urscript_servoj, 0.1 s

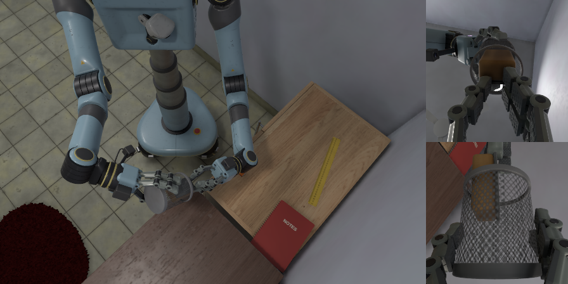R joints 68 -16 52 47 -85 10, 677 107 376, 20 86 -47, -34 51 79, 80. L joints 28 11 74 132 -59 -98, 627 166 318, 47 -70 54, 83 55 0, 15. Torso joints 458. Camera 845 210 1139, -38 1 -92, 0 100 1
servoj([1.1951, -0.2710, 0.9047, 0.8223, -1.4833, 0.1765]) # right
rq_move(59) # right
servoj([0.4828, 0.1862, 1.2900, 2.3018, -1.0292, -1.7188]) # left
rq_move(219) # left
set_torso([0.458])

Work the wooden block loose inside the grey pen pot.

servoj([1.1782, -0.2263, 0.8301, 0.9937, -1.4297, 0.1701]) # right
rq_move(118) # right
